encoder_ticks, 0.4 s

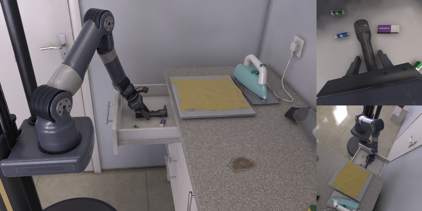R joints -56 58 97 -82 28 -48, 415 340 19, 56 0 -83, 0 -100 0, 55. Torso joints 511. Camera 355 -882 821, 8 85 -52, 100 -9 1
1414,2713,3147,1115,2362,1498,55,511

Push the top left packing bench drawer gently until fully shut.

1409,2687,3164,1118,2366,1505,55,511
